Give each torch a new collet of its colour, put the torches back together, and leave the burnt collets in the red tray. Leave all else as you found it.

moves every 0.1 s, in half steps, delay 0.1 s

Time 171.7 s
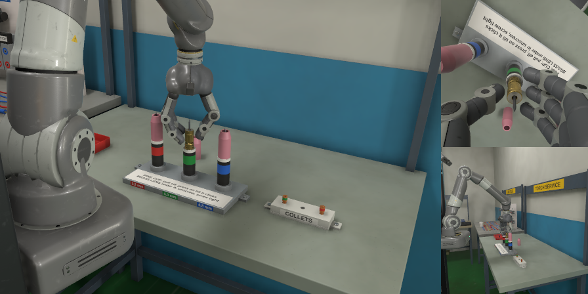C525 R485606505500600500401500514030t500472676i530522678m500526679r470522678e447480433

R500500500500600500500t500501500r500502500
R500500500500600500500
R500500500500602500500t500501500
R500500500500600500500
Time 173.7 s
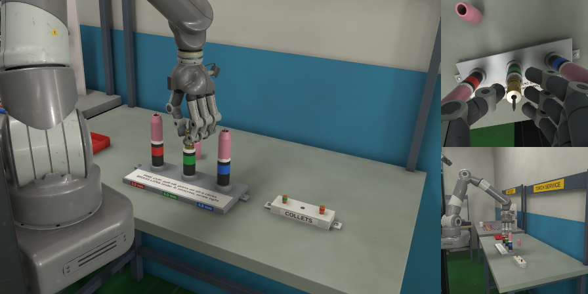C525 R485606505500600500559500419028t500474676i530524678m500525678r470524678e427484444

R500500500500610500500
R500500500498610501500
R498500501500610500500
R500500500500606500500
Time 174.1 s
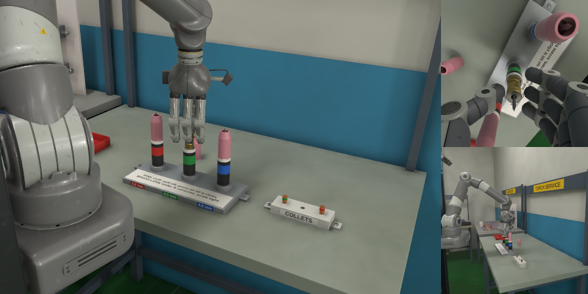C525 R485606505500600500478500403028t500474676i530524678m500525678r470524678e417489450

R502500499500572500500
R501502502500526500500
hold
hold
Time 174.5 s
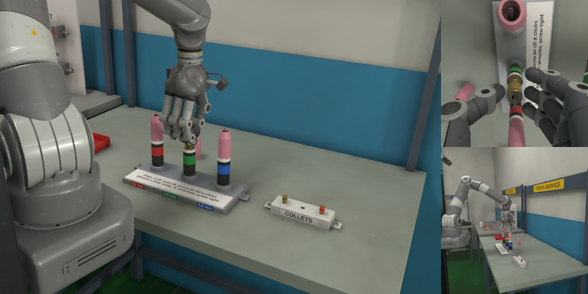C525 R485606505500600500448500415028t500474676i530524678m500525678r470524678e412493454

Rt500502500i500498500m500498500r500498500
Rt500511500i500490500m500489500r500490500
R501500502t500504499i500499500m500498500r500498500
R501498502500498500500t500516494i500492497m500492497r500492497
R502500503t500526487i500488495m500486494r500488495
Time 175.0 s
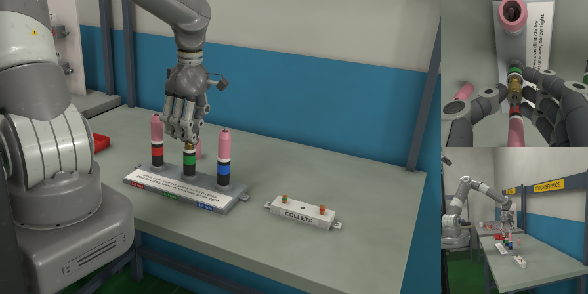C525 R485606505500600500448500414019t500479676i530519678m500521678r470519678e412493454

R502500503500496500500t500533482i500483493m500480492r500483493
R501498502500486500500t500529484i500488495m500478491r500488495
R499498498500470500500t500528484i500492497m500473490r500492497
R498498497500436500500t500527486i500496500m500471490
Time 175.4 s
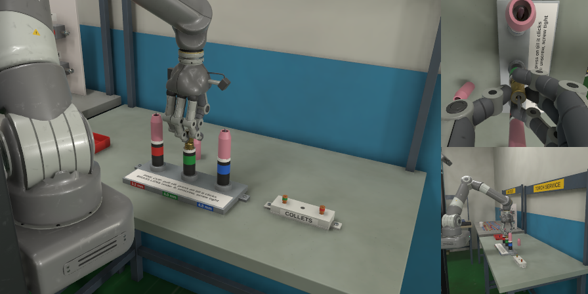C525 R486606506500600500456500410015t500486673i530503671m500524678r470503671e415492454

R496496495500404500500r500498500
R496496495502390499500m500470489
R495498494502388499500t500528485i500498499r500499500
R497498492503388500500m500469488r500498500
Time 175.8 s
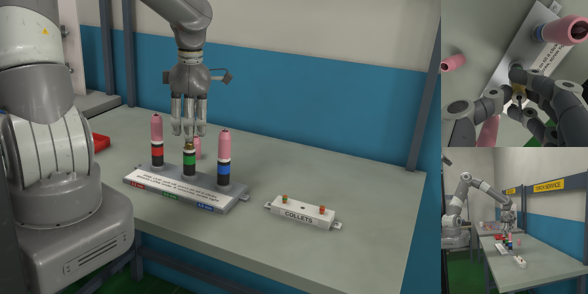C525 R485606506500600500525500403015t500486674i530500671m500525679r470500671e424486446

R499498493501388502500
R499498493500388500500t500526486i500500501r500499500
R499498493502388499500
R502498493501390502500t500524488i500501501m500470489r500501501
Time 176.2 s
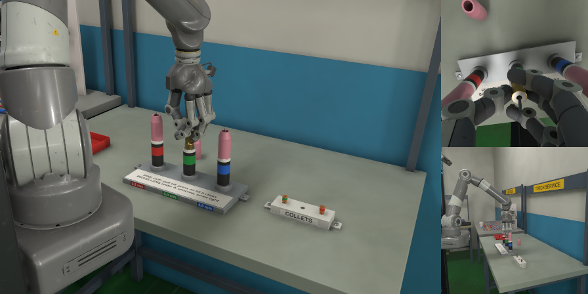C525 R484606505501600499589499455015t500487674i530499671m500525679r470498671e433482440

R503498495501394502500t500522489i500502501r500502502
R503498495501394502500t500521490m500471490r500503502
R503498495501394502500t500519490i500503501m500472490r500503501
R505498496501396502500t500518491m500473490e512498493
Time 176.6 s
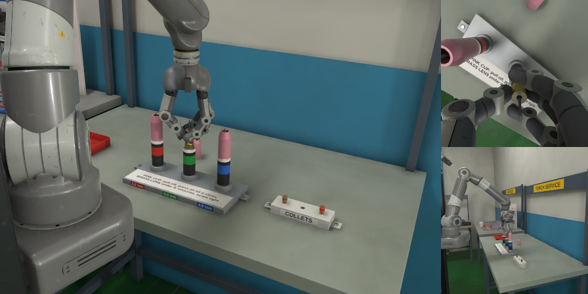C525 R484606504500600500594500534015t500486674i530501672m500525679r470501672e438481436

R506498498500398500500t500517492i500503501m500473491r500502501
R504498499500398500500m500474491r500502501
R504498499498398501500
R504498499498398501500t500518492i500499500m500473491r500499500
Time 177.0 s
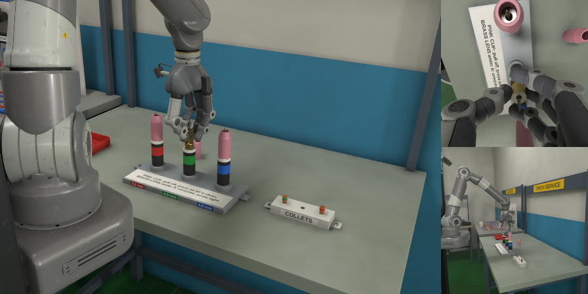C525 R485606503501600500543499590016t500486675i530503673m500525679r470503673e441480435

R504498502498400501500
R504500502500400500500
R503500500500400500500t500518492i500500501r500501500
R501500502500398500500t500516493i500502501m500478493r500502501
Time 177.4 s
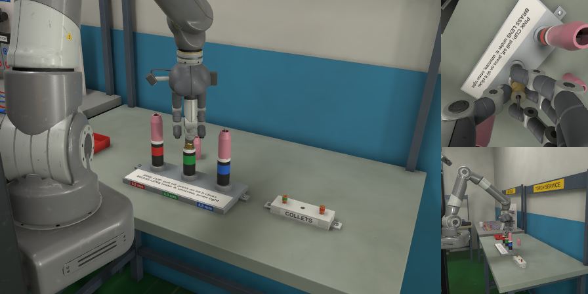C525 R486605503500600500477500597016t500485675i530503673m500524679r470502673e443480434

R502500503498400501500t500514494m500479493r500503501
R501500502498400501500t500512495i500503501r500503501
R500500503500400500500t500511495m500477492
R500500503500400500500t500511496i500502501r500502501e501500502
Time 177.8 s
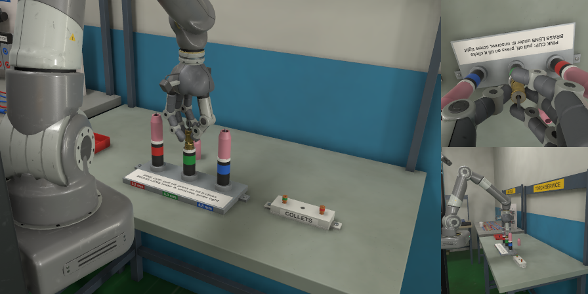C525 R486605504500600500415500553016t500485675i530505674m500524679r470505674e446480434

R500500503500398500500t500512495
R500500503500400500500t500514494r500500501
R498500501500420500500
R500500500499460498500t500513495
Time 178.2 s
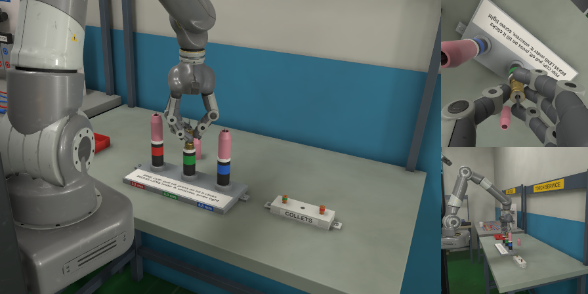C525 R486605505499600500404499472016t500484676i530506675m500523679r470506675e447480434

Rt500512495m500480493
R499500498500498500500t500511496m500482494r500501500
Rt500510496i500501501
Ri500502501m500480493r500502500
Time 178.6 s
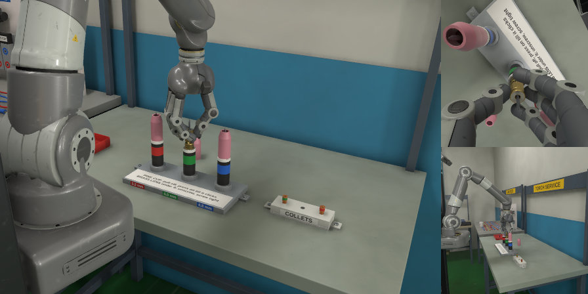C525 R486605505500600500408500462016t500483676i530506675m500523679r470506675e448480434

Rt500506498i500501500m500489497r500501500
R499500498500502500500t500501500i500499499m500499500r500499500
R498500497t500499500i500500499m500501500r500501500
R495502497t500498500i500502500m500503500r500502500
R492502496500508500500t500497499i500504500m500504499r500504500
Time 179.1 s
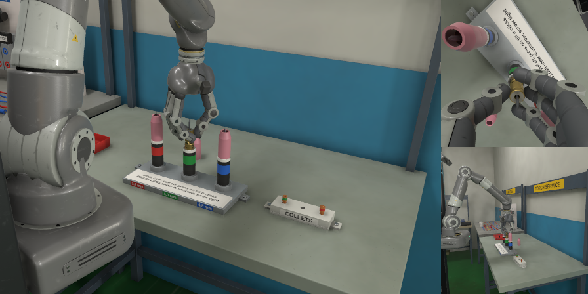C525 R486605505500600500407500463019t500482676i530507675m500524680r470507675e447480433

R496500498500520500500t500494499i500511501m500506499r500511501
R497500500500542500500t500494499i500513502m500503499r500513502
R500500500500572500500t500495499i500511502m500498499r500511502
R500498500500592500500t500498500i500507502m500496500r500507502
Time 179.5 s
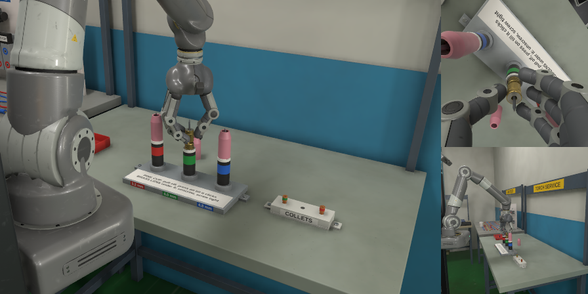C525 R485605505500600500401500487031t500474676i530518676m500529679r470519677e447480433

R500498500500598500500m500496500
R500500500500600500500i500502501
R500500500499602498500r500501500
R500500500499600498500e485502507
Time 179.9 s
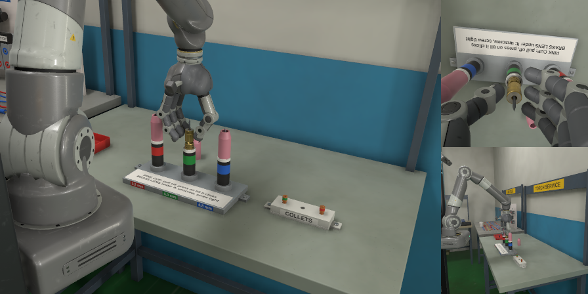C525 R485605505500600500419500559028t500473676i530523678m500525678r470523678e445480434

R500500500500600500500i500501500
R500500500500600500500
R503500500500600500500
R500500500500600500500
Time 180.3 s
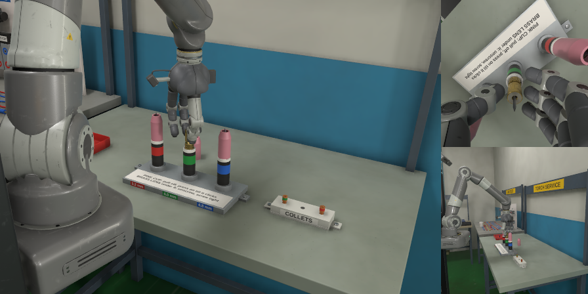C525 R485605505500600500482500598028t500473676i530524678m500524678r470524678e443480435

R500500500500600500500
R500500500500600500500e483502508
R500500500500600500500
R497500500500600500500
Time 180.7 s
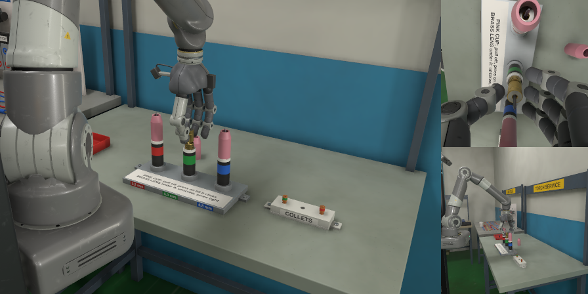C525 R485605505500600500556500583028t500473676i530524678m500524678r470524678e439481437

R502500499500600500500
R502500499500602500500
R500500500500604500500
R498500501500604500500e474506513
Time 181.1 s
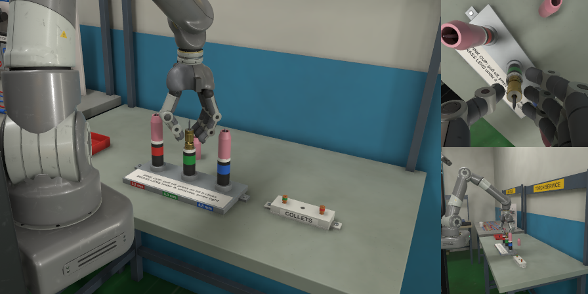C525 R485605505500600500598500519028t500473676i530524678m500524678r470524678e437481438

R500500500500606500500
R500500500499606498500
R500500500500608500500
R500500500500610500500e463512521
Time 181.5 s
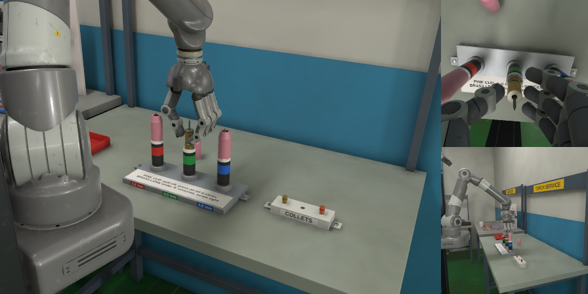C525 R485605505500600500581500441028t500473676i530524678m500524678r470524678e430483442

R499500498498610501500
R500500500500608500500
R502500499499610498500
R500500500499610498500
